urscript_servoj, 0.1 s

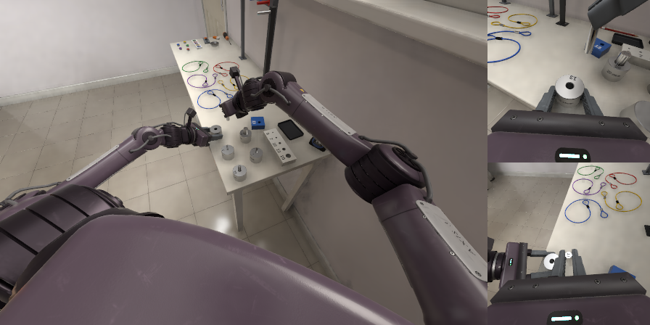R joints 77 -11 -72 55 -47 -18 76, 589 295 127, 37 66 -66, 87 -49 0, 12. L joints -18 58 8 110 -31 -10 -122, 547 341 18, 79 -31 -53, -37 -93 0, 50. Torso joints 633. Camera 122 31 533, 52 22 -82, 38 -92 0
servoj([1.3436, -0.1932, -1.2629, 0.9675, -0.8227, -0.3201, 1.3307]) # right
rq_move(227) # right
servoj([-0.3203, 1.0195, 0.1462, 1.9165, -0.5438, -0.1690, -2.1347]) # left
rq_move(139) # left
set_torso([0.633])

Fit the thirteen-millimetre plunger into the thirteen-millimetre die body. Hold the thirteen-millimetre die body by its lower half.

servoj([1.3335, -0.2580, -1.2779, 0.9066, -0.8071, -0.2403, 1.2469]) # right
rq_move(255) # right
servoj([-0.3216, 1.0201, 0.1481, 1.9173, -0.5460, -0.1685, -2.1326]) # left
rq_move(163) # left
